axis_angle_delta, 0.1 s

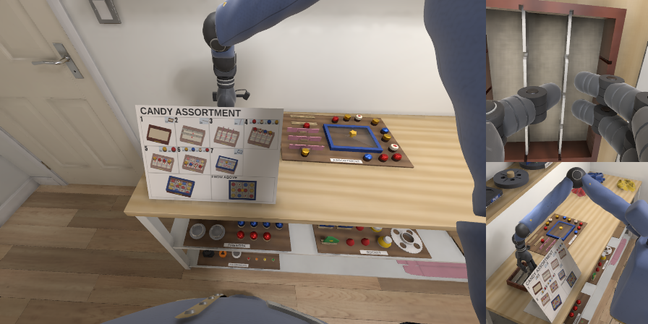R 743 139 66, -11 0 -99, -99 -9 11, 11, tips 0 -17 177, 15 16 177, -15 16 177. Base. Camera 136 8 555, 66 8 -75, 11 -99 0

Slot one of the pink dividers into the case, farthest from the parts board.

position: 0.4 -3.6 2.8; rotation: 0.09 -0.58 -0.81 0.7; gripper: 1.3; thumb: 0.0 -0.1 0.0; index: 0.0 0.0 0.1; middle: 0.0 0.1 0.1
base: 0.0 0.0 0.0
